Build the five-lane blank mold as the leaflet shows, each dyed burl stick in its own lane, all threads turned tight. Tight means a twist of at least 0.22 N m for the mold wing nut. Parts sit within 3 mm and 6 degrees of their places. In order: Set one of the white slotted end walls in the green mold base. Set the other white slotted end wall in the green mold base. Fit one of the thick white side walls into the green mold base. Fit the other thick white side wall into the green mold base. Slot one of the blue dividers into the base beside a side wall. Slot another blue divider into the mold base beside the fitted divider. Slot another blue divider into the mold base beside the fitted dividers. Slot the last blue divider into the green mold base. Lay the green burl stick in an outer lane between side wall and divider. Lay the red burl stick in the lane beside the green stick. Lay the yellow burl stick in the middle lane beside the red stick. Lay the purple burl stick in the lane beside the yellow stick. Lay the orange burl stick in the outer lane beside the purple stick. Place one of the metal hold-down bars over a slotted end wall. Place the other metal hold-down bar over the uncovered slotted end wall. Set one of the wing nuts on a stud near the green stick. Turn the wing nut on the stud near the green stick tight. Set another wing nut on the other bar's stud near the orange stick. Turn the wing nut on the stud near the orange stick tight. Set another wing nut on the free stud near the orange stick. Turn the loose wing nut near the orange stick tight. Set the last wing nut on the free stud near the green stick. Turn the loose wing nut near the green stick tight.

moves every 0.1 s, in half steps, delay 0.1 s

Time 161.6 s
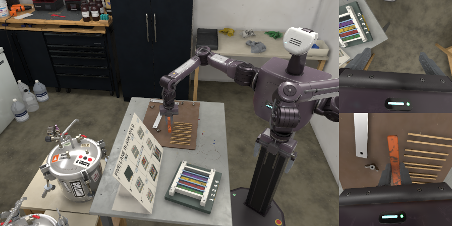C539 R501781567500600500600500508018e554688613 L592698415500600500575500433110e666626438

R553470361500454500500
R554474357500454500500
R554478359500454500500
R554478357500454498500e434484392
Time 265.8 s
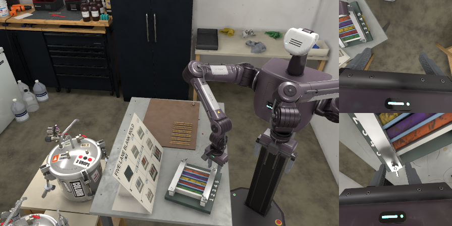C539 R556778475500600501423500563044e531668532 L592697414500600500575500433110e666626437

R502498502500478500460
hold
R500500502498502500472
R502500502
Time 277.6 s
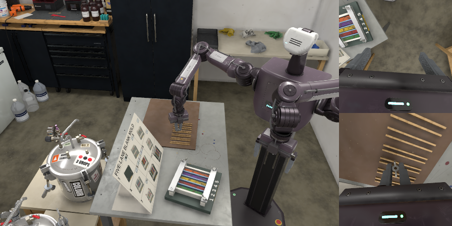C539 R513783554500600501596499526015e549681609 L592697414500600500575500433110e666626437

R473480356500480500500
R475488356500478500500e434546378
R481490355500478500500e445524369
R485488353498480502500e453502357
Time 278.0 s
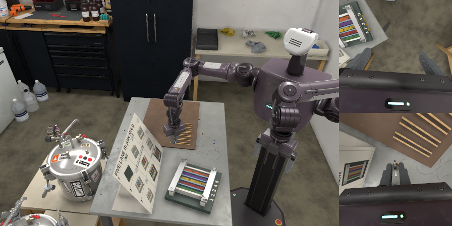C539 R506778522501600501591499541015e533693587 L592697414500600500575500433110e666627437

R489488352498480502500e466482351
R493484352500480500500e483462343
R495482351500480500500e502448334
R497484355498480502500e524446333 Le490502501
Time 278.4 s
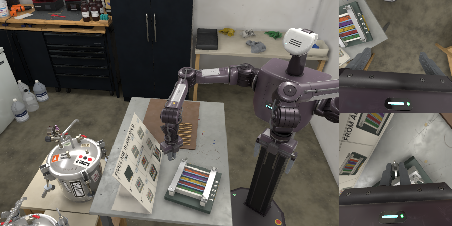C539 R502776488501600502584498555015e525690555 L592697414500600500575500433110e666626437

R498484363498480502500e545460338
R501484381498482502500e561490352
R504484404498484502500
R507486438498488500500
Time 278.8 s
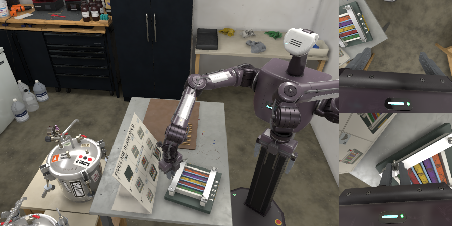C539 R500772458500600502574499567015e534681521 L592697414500600500575500433110e666626438

R507486467500494500500
R504490487500498500500
hold
hold
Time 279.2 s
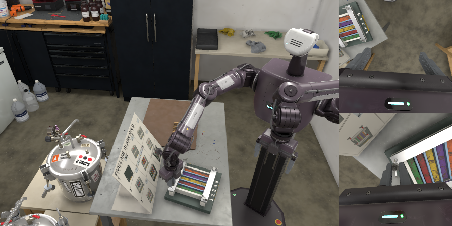C539 R500769447500600501570499571015e542683507 L592697414500600500575500433110e666626437

R505500507
hold
hold
hold
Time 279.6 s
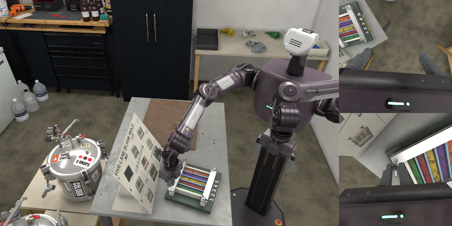C539 R500770447500600501570499571015e543683507 L592697414500600500575500433110e666626438

hold
R507500507
R507504507
R507506507
R507508509
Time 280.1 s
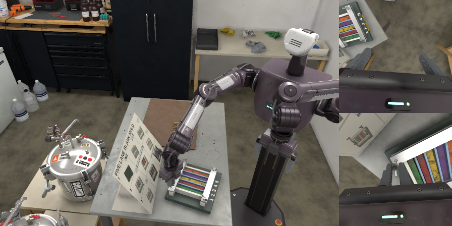C539 R500770447500600501570499571015e542683507 L592697414500600500575500433110e666626437

R507508509
R507508507498500500500
R507508505
R505508505
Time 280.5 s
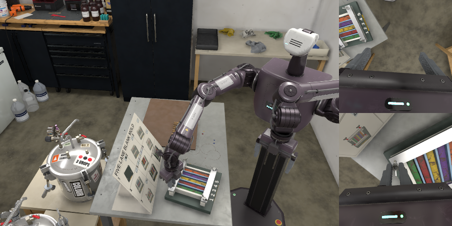C539 R501773448500600501570500571015e541684509 L592697414500600500575500433110e666626437

R505508503
R505508503
R505510505
R505510505
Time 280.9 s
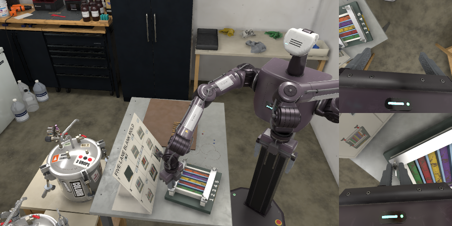C539 R501775448500600500570500571015e541685508 L592697414500600500575500433110e666626437

R505508505
R507508505
R507506505
R505496505
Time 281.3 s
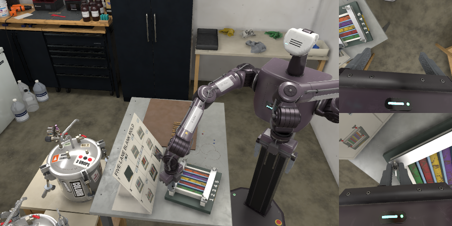C539 R501777448500600500570500571015e542687508 L592697414500600500575500433110e666626437

R507496505
hold
hold
hold
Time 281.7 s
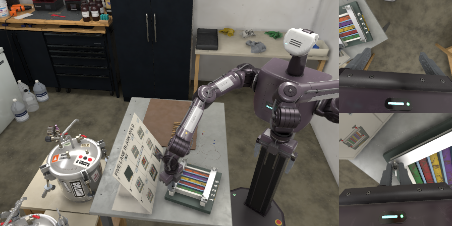C539 R501777448500600501570500571015e542687508 L592697414500600500575500433110e666626437

hold
R507498505500546500500
R507498507500594500500e512520484
R507498507500608500500e510512486
R507498507500608500500e510508486
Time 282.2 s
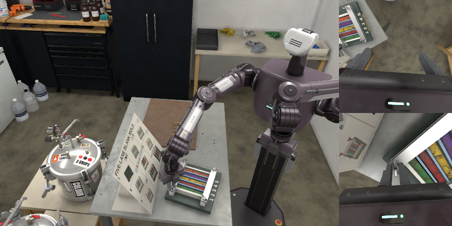C539 R501777448500600500591500542015e542688508 L592697414500600500575500433110e666626437

R507498507500608500500e510508486
R507498507502610500500e514504486
R507498507502610500500e512504486
R507498507500610500500e507508493
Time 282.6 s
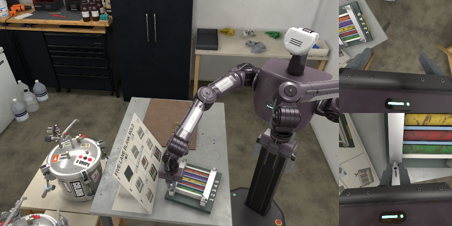C539 R501777448500600501592500461015e542688507 L592698414500600500575500433110e666626437

R507498505500610500500e509506491
R509498505500610500500
R509498505500608500500
R509498505500600500535
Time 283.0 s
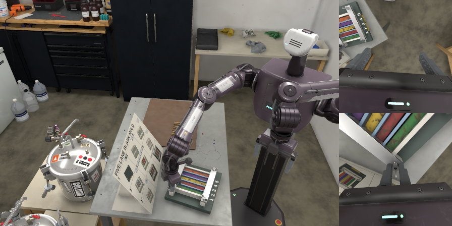C539 R501777448501600500532500405015e542689508 L592697414500600500574500433110e666627438

R507498507500564500500
hold
hold
hold
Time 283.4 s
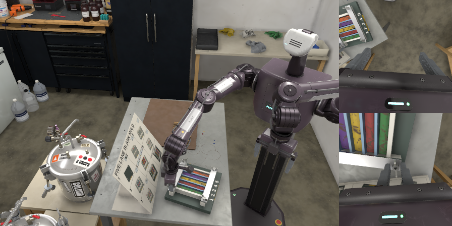C539 R501777448501600500484500401030e542691507 L592697414500600500575500433110e666627438

R507498505
R507498505500492500500
R507498507500452500500
R507496507498410500500
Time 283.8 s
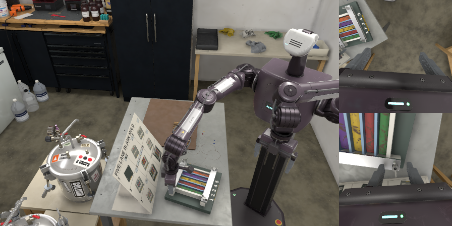C539 R501777448501600500487500401050e543691507 L592697414500600500575500433110e666627438

R505496507498392500500
R505498507500388500500e508484489
R505498505500388500500
R507498505500388500500
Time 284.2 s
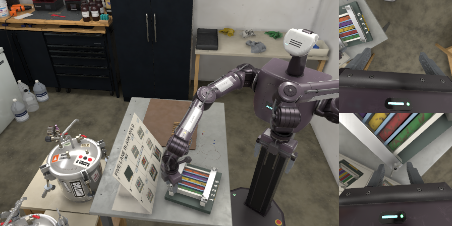C539 R501777448501600500559500420050e542688508 L592697414500600500575500433110e666626438

R507498505500390500500
R505498505500390502500
R505498503500388502500e506498489
R505498505500388500500e509512491
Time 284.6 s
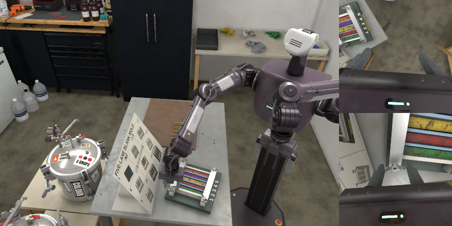C539 R501777448500600501600500492050e542683508 L592697414500600500575500433110e666626438

R505498505500388500500
R503500506500388500500e505510491
R503498504500388500500e509514491
R505500505500390500500e505512493
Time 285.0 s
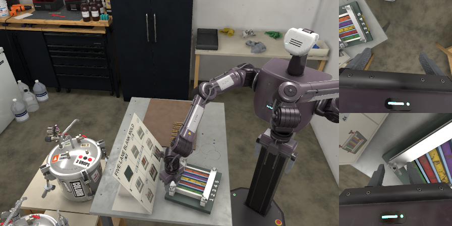C539 R501777448499600501570500571050e541683508 L592697414500600500575500433110e666626437

R503496504500388500500
R505498505500388500500e505506493
R505496503500388500500e505510491
R505500505500388500500e503510492
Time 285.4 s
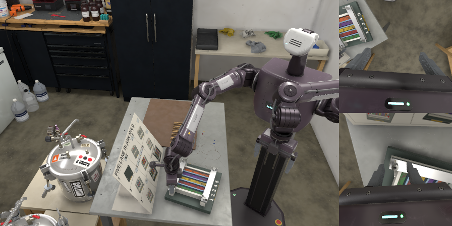C539 R501777448499600500492500600050e541683509 L592697414500600500575500433110e666626437

R505498503498388500500e503508495
R505500503500388500500e505510491 Le490502499
R505500503500388500500e508508489
R505498503500388500500e506508489
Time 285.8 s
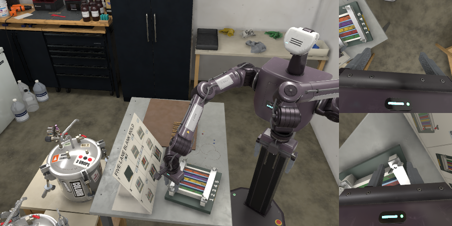C539 R501777448499600499419500559050e540683510 L592697414500600500575500433110e666626437

R503494504500388500500e508506487
R505498505500388500500e508510489
R505498503500388500500e510510486
R505498505500388500500
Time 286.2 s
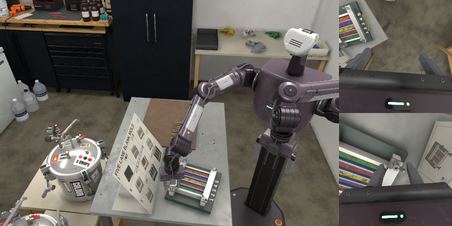C539 R501777448500600499403500477050e540683510 L592697414500600500575500433110e666626438

R505498503500388500500
R505498503500396500460
R505498503500436500460
R505498505500480500460
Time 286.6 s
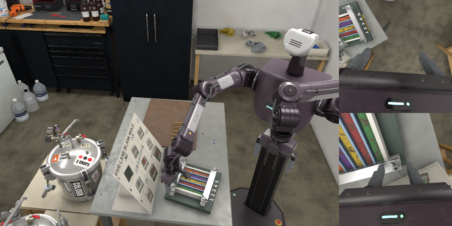C539 R501777448501600500452500412050e541679509 L592697414500600500575500433110e666626438

R505498503
hold
R503498504500500500500
hold
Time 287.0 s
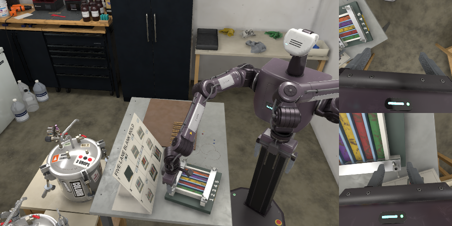C539 R501777448501600500461500408050e541679509 L592697414500600500575500433110e666626438

R505498503500500500460
R505498503500500500469
hold
hold
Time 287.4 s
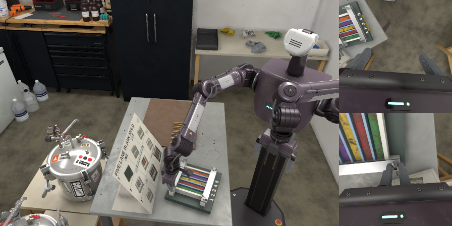C539 R501777448501600500461500408014e542679509 L592697414500600500575500433110e666627438

hold
hold
hold
R505498505500548500500
R505500505500596500500
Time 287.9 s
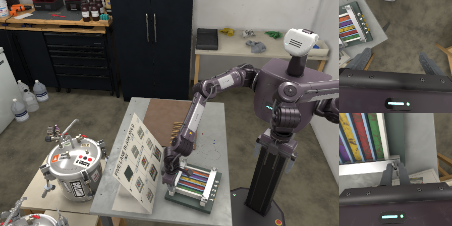C539 R501777448501600499456500410014e541679509 L592697414500600500575500433110e666626438

R503500508500612500500
R505498507500614500500
R505498507500612500500
R505498507500612500500
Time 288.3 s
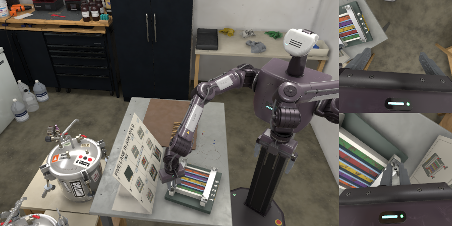C539 R501777447500600499404499473014e540683510 L592698414500600500575500433110e666626438

R507498509500614498500
R507500509500614498500
R507500509502614500500e515518480
R509498509502612500500e516510482 Le488502498
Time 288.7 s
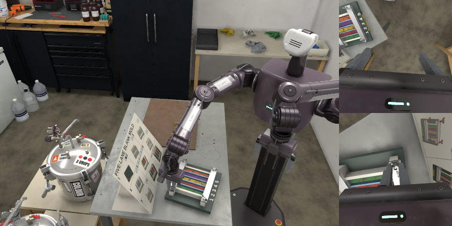C539 R500777447499600499417500556014e540688510 L592697414500600500575500433110e667626438

R509498509500612500500e512510486
R509500509500614498500e512510482
R511500508500614498500e514508484
R511500506502612500500e517506479
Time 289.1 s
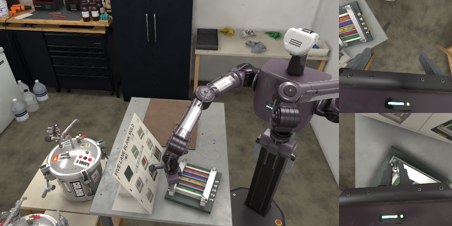C539 R500777448499600500489500599014e541688509 L592698414500600500575500433110e667626437

R511500506502612498500e519506477
R511498504500612500500e516510484
R511498504500612500500e514510484
R511500504500612498500e514506484
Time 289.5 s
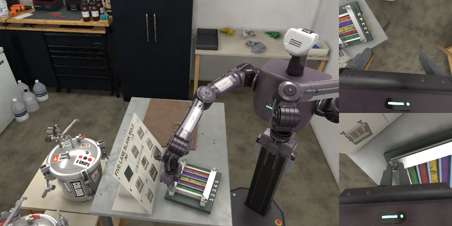C539 R500777448499600501568500574014e542688508 L592697415500600500575500433110e666626438

R511500504500614498500e514508484
R508500503500612500500e514508484
R508500503500612500500e512508486
R508500503500612500500e512510488
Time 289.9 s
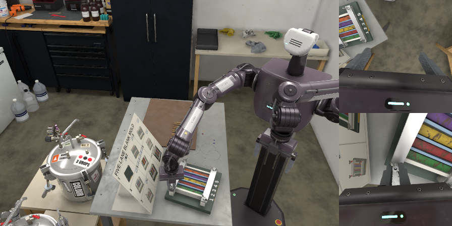C539 R501777448500600501600500496014e542688507 L592697415500600500575500433110e666626437

R507500503500612500500e510508488
R507500503500612500500e511506490
R507498503500612500500
R505498503500612500500e511512490
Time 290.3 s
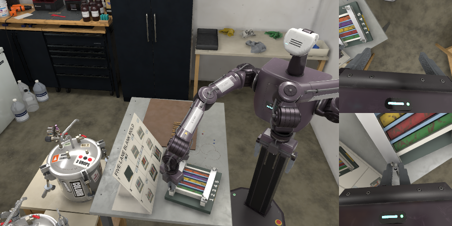C539 R501777448501600501562500422014e543688507 L592697414500600500575500433110e666626438

R505498503500614500500
R505500503500606502535
R505500505498564502500
R505498505498522500500
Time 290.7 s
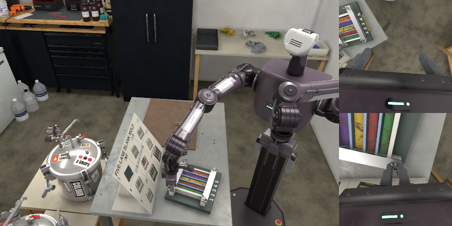C539 R501777448501600500488500401014e543691506 L592697414500600500575500433110e666627438

hold
hold
hold
R507498507500492500500
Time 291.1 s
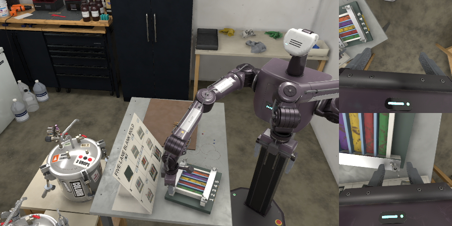C539 R501777448501600500484500401049e542691507 L592697414500600500575500433110e666626438

R507498507500452500500
R507498505500408502500
R505496505500390502500
R505498507500390500500
